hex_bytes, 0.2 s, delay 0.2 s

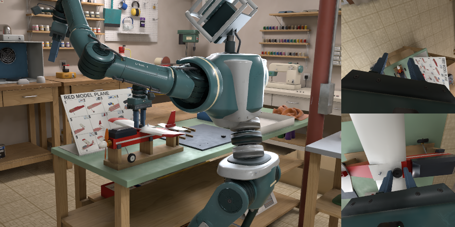R -129 356 1538, 0 100 -1, -60 -1 -80, 30. L -396 52 1231, -32 94 14, -17 -20 96, 55. Base. Camera 517, 0 19 98, 100 -2 0

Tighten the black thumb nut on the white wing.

8008008008008027C9CF3800800800800800800811800800800
